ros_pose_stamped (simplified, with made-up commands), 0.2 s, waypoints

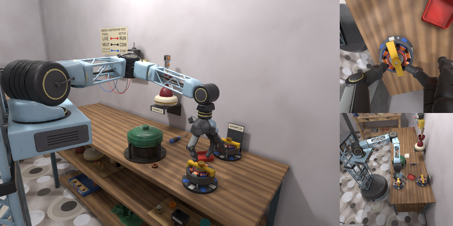R 623 -166 143, 0 -1 -100, 99 -10 0, 47, tips 0 -36 176, 30 110 168, 0 34 178, -30 110 168. Base. Camera 13 -741 583, 57 77 -29, 81 -59 3
pose: {position: {x: 0.6227, y: -0.1659, z: 0.1425}, orientation: {x: 0.742, y: 0.670, z: -0.003, w: 0.004}}
gripper: {position: 0.0469}
thumb: {thumb_x: 0.0000, thumb_y: -0.0361, thumb_z: 0.1760}
index: {index_x: 0.0303, index_y: 0.1105, index_z: 0.1680}
middle: {middle_x: 0.0000, middle_y: 0.0341, middle_z: 0.1783}
ring: {ring_x: -0.0303, ring_y: 0.1101, ring_z: 0.1680}
base: {forward: 0.0000, left: 0.0000, turn_left: 0.000}

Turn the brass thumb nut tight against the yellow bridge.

pose: {position: {x: 0.6226, y: -0.1658, z: 0.1912}, orientation: {x: 0.742, y: 0.670, z: -0.003, w: 0.003}}
gripper: {position: 0.0505}
thumb: {thumb_x: 0.0000, thumb_y: -0.0380, thumb_z: 0.1759}
index: {index_x: 0.0303, index_y: 0.1227, index_z: 0.1586}
middle: {middle_x: 0.0000, middle_y: 0.0352, middle_z: 0.1782}
ring: {ring_x: -0.0303, ring_y: 0.1231, ring_z: 0.1585}
